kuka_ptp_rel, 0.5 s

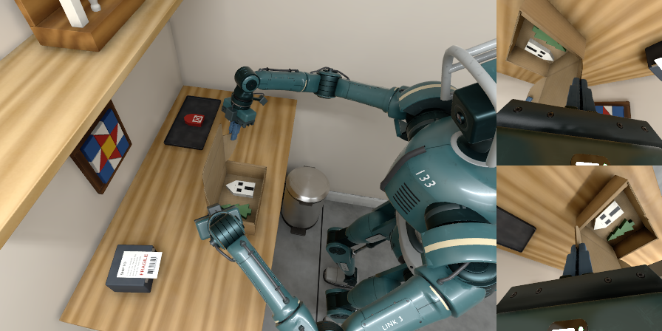R joints 75 33 -57 72 75 -91 -20, 608 -194 187, 20 24 -95, -80 60 -2, 2. L joints 67 36 -58 84 79 -66 -17, 604 110 175, 36 -53 -77, 83 55 1, 2. Torso joints 433. Base. Camera 434 489 934, 11 -60 -79, -99 -17 0

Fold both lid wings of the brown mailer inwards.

R: PTP_REL {A1 -3.00, A2 2.00, A3 -0.14, A4 12.16, A5 -8.57, A6 1.02, A7 27.71}
R: GRIP(1.4)
L: PTP_REL {A1 -2.86, A2 1.14, A3 -2.69, A4 14.83, A5 -22.73, A6 0.05, A7 35.29}
L: GRIP(0.7)
